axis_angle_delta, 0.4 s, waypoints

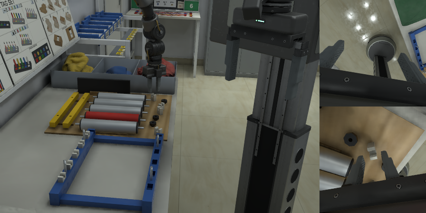R -40 -635 68, 0 0 -100, -99 17 0, 34. L 564 288 491, 0 0 -100, 0 -100 0, 110. Base. Camera 1097 598 691, -64 -66 -39, -73 68 3

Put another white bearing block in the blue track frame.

right position: 0.1 -0.1 -3.0
left position: 0.0 0.0 0.0
base: 0.0 0.0 0.0
